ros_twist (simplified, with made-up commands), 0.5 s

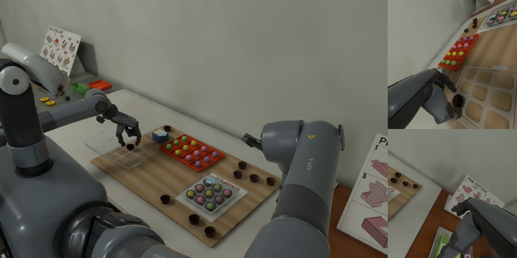R 481 -325 242, -1 0 -100, 99 -13 -1, 96, tips 17 -13 122, 29 106 123, 6 107 125, -18 107 121. L 515 424 46, -1 0 -100, -90 44 1, 22, tips 16 -19 124, 26 -72 126, 6 -44 73, -13 -40 65. Camera -87 -590 750, 60 63 -49, 72 -69 -1

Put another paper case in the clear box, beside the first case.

right_twist: {linear: {x: 0.000, y: 0.000, z: 0.000}, angular: {x: 0.00, y: 0.00, z: 0.00}}
right_gripper: {position: 0.096}
right_thumb: {thumb_x: 0.000, thumb_y: 0.000, thumb_z: 0.000}
right_index: {index_x: 0.000, index_y: 0.000, index_z: 0.000}
right_middle: {middle_x: 0.000, middle_y: 0.000, middle_z: 0.000}
right_ring: {ring_x: 0.000, ring_y: 0.000, ring_z: 0.000}
left_twist: {linear: {x: 0.040, y: 0.005, z: 0.058}, angular: {x: 0.00, y: 0.00, z: 0.05}}
left_gripper: {position: 0.021}
left_thumb: {thumb_x: 0.000, thumb_y: 0.000, thumb_z: 0.000}
left_index: {index_x: 0.000, index_y: 0.000, index_z: 0.000}
left_middle: {middle_x: 0.000, middle_y: 0.000, middle_z: 0.000}
left_ring: {ring_x: 0.000, ring_y: 0.000, ring_z: 0.000}
